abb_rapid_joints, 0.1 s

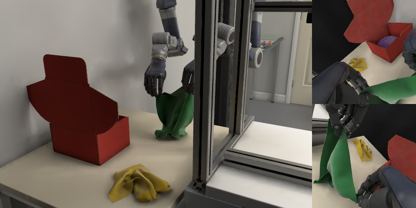R joints 31 -11 -50 109 -8 -60 -1, 410 -51 155, 8 3 -100, 95 30 8, 0, tips 16 42 123, 21 56 125, 4 56 124, -13 53 122, -28 55 110. L joints -22 1 16 112 15 -73 -8, 443 97 204, 4 -17 -98, -95 30 -9, 0, tips 15 -43 122, 20 -57 125, 4 -57 124, -13 -54 122, -28 -56 109. Torso joints 741. Base. Camera 1452 559 549, -81 -49 -34, -51 86 -3
T_ROB_R: MoveAbsJ [31.2,-11.3,-50.3,109.4,-8.0,-60.3,-1.0], vmax, fine, tool0;
T_ROB_R: g_MoveTo 0.0;
T_ROB_R: Set_thumb [16.0,42.2,122.6];
T_ROB_R: Set_index [21.2,56.2,124.5];
T_ROB_R: Set_middle [4.1,55.6,124.1];
T_ROB_R: Set_ring [-12.6,52.8,121.6];
T_ROB_R: Set_little [-28.0,54.9,109.6];
T_ROB_L: MoveAbsJ [-22.2,0.7,15.5,112.1,14.8,-72.5,-7.7], vmax, fine, tool0;
T_ROB_L: g_MoveTo 0.0;
T_ROB_L: Set_thumb [15.4,-42.8,121.9];
T_ROB_L: Set_index [20.4,-56.5,124.6];
T_ROB_L: Set_middle [4.2,-57.3,124.5];
T_ROB_L: Set_ring [-12.7,-53.8,121.6];
T_ROB_L: Set_little [-27.7,-55.6,109.5];
Set_torso [741.5];
Set_base [0.0,0.0,0.0];

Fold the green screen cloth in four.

T_ROB_R: MoveAbsJ [31.6,-6.4,-51.7,111.0,-6.1,-65.3,1.3], vmax, fine, tool0;
T_ROB_R: Set_thumb [16.1,45.0,121.7];
T_ROB_R: Set_index [21.0,53.6,123.6];
T_ROB_R: Set_middle [4.1,55.5,124.1];
T_ROB_R: Set_ring [-12.6,52.7,121.6];
T_ROB_R: Set_little [-27.9,55.6,109.7];
T_ROB_L: MoveAbsJ [-22.7,2.9,14.9,112.8,12.0,-74.6,-5.1], vmax, fine, tool0;
T_ROB_L: Set_thumb [15.8,-44.3,121.4];
T_ROB_L: Set_index [20.3,-54.8,124.0];
T_ROB_L: Set_middle [4.2,-57.5,124.5];
T_ROB_L: Set_ring [-12.7,-54.6,121.7];
T_ROB_L: Set_little [-27.6,-56.5,109.5];
Set_base [-0.2,0.0,0.0];
